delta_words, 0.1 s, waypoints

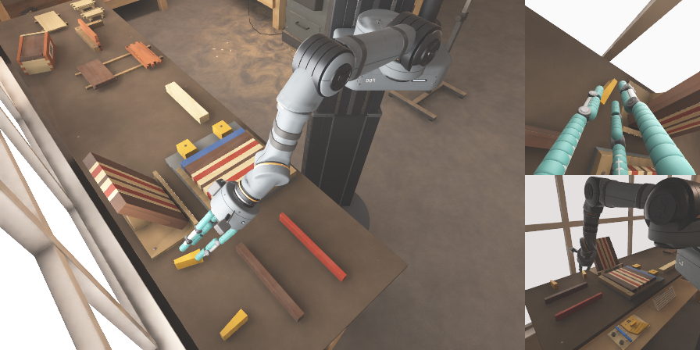R -173 789 402, -65 71 -27, -66 -70 -26, 37. Base. Camera 863, 0 78 62, 100 0 0

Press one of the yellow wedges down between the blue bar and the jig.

R down 10 B500500500
